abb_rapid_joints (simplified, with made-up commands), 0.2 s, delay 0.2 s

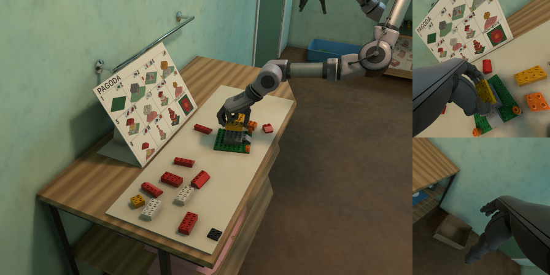R joints -6 6 135 0 -91 0, 401 -303 992, 1 -10 -100, 100 1 1, 96, tips 15 -12 123, 26 105 124, 5 106 125, -16 106 122, -40 102 103. L joints 1 41 77 38 -45 8, 465 587 838, -1 -1 -100, -97 -24 1, 57, tips 15 -12 124, 24 -85 126, 5 -85 125, -12 -43 56, -28 -40 51. Torso joints 534. Base. Camera 94 1635 1583, 34 -73 -59, -91 -42 0
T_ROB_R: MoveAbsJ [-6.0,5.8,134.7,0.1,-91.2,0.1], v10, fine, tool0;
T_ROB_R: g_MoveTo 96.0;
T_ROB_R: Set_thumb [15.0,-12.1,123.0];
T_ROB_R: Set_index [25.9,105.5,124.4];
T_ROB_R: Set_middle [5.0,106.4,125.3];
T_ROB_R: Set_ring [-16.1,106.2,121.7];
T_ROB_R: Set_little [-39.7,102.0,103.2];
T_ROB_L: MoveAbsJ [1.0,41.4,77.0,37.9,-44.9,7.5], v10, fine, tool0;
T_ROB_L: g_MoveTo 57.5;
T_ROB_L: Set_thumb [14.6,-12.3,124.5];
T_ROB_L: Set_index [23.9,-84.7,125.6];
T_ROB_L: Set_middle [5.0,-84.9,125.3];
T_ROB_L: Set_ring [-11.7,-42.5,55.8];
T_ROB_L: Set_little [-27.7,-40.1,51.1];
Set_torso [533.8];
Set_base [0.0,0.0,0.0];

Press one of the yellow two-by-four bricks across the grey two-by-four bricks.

T_ROB_R: Set_thumb [15.0,-12.0,123.1];
T_ROB_R: Set_index [25.9,105.4,124.4];
T_ROB_R: Set_ring [-16.1,106.2,121.8];
T_ROB_L: MoveAbsJ [0.9,41.0,76.9,36.8,-44.3,8.0], v30, fine, tool0;
T_ROB_L: g_MoveTo 42.8;
T_ROB_L: Set_thumb [17.8,-45.9,116.6];
T_ROB_L: Set_index [22.9,-66.8,123.6];
T_ROB_L: Set_middle [5.0,-67.9,121.2];
T_ROB_L: Set_ring [-11.6,-42.6,55.7];
T_ROB_L: Set_little [-27.6,-40.2,51.2];
Set_base [0.0,0.1,0.0];
